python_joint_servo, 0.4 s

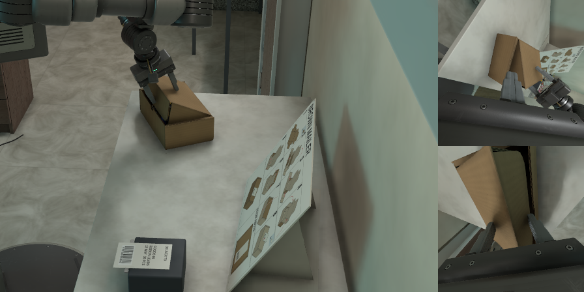R joints 82 8 -112 111 -67 -38 100, 461 -36 118, 36 14 -92, -93 2 -37, 64. L joints 74 49 -113 105 -12 8 -36, 489 153 137, 15 -78 -61, 4 -61 79, 0. Torso joints 823. Base. Camera -102 -1604 1010, 36 76 -54, 91 -41 3
right.servo_j([1.434, 0.135, -1.957, 1.937, -1.163, -0.664, 1.739])
right.gripper.move(0.064)
left.servo_j([1.293, 0.863, -1.975, 1.829, -0.213, 0.142, -0.621])
left.gripper.move(0.000)
torso.move(0.823)
base.move(0.000, 0.000, 0.000)

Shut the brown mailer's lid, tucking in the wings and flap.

right.servo_j([1.419, 0.140, -1.959, 1.913, -1.142, -0.656, 1.704])
right.gripper.move(0.069)
left.servo_j([1.383, 0.832, -2.015, 1.843, -0.324, 0.117, -0.755])
